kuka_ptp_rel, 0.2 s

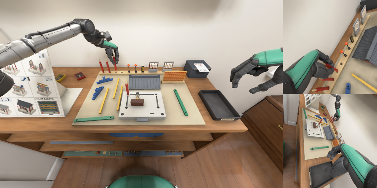R joints 148 98 -109 120 113 -80 -24, 419 -330 188, 2 1 -100, 64 77 2, 31, tips 15 24 124, 24 69 125, 6 70 125, -10 40 66, -21 39 60. L joints 109 32 -91 58 95 -57 -4, 732 165 104, -1 0 -100, -87 49 1, 2, tips 15 -39 124, 24 -55 126, 6 -58 125, -10 -41 57, -21 -40 52. Torso joints 153. Base. Head 0 33. Camera 196 0 390, 68 0 -73, 0 -100 0

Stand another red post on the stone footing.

L: PTP_REL {A1 3.77, A2 1.31, A3 -2.39, A4 7.92, A5 -0.07, A6 -1.35, A7 7.77}
L: GRIP(0.0)
L: SET_ring({ring_x -1.0, ring_y -0.8, ring_z -0.4})
